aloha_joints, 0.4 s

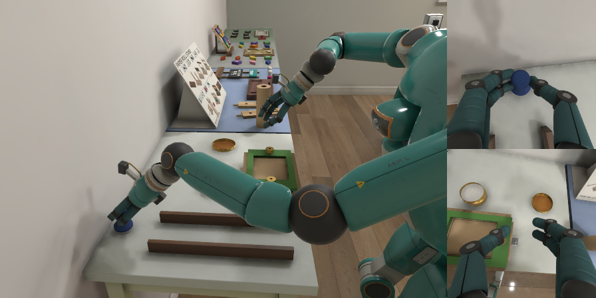R joints 64 73 -50 142 43 -84 156, 457 -202 146, 64 5 -76, 23 -96 13, 36, tips 0 -27 145, 12 26 146, -12 26 147. L joints 71 33 -40 59 34 -54 123, 764 193 56, 70 -4 -71, -7 -100 0, 20, tips 0 18 145, 12 -19 146, -12 -19 146. Torso joints 455. Base. Camera 382 754 563, 19 -86 -48, -98 -20 -3
[1.240, 0.582, -0.700, 1.038, 0.595, -0.942, 2.140, 0.16, 0.000, 0.018, 0.145, 0.012, -0.019, 0.146, -0.012, -0.019, 0.146, 1.118, 1.274, -0.875, 2.472, 0.753, -1.463, 2.728, 0.29, 0.000, -0.027, 0.145, 0.012, 0.026, 0.146, -0.012, 0.026, 0.147, 0.455, 0.000, 0.000, 0.000]

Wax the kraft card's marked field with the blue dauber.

[1.253, 0.622, -0.705, 1.123, 0.633, -1.001, 2.142, 0.03, 0.000, -0.012, 0.129, 0.012, 0.007, 0.135, -0.012, 0.004, 0.137, 1.114, 1.272, -0.879, 2.470, 0.749, -1.461, 2.728, 0.29, 0.000, -0.027, 0.145, 0.012, 0.026, 0.146, -0.012, 0.026, 0.147, 0.456, 0.000, 0.000, 0.000]
